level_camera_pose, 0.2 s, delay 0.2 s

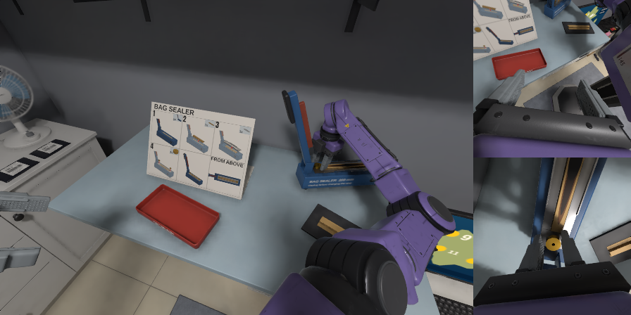R 316 513 564, 1 100 0, 47 0 -88, 33. L -315 285 165, 69 62 37, 50 -3 -87, 94. Base. Camera 1452, 0 65 76, 100 0 0
R579628391501600500547500412033 L421571291569562537550497413094 B500500500

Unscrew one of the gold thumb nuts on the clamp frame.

R579628390500600500448500415033
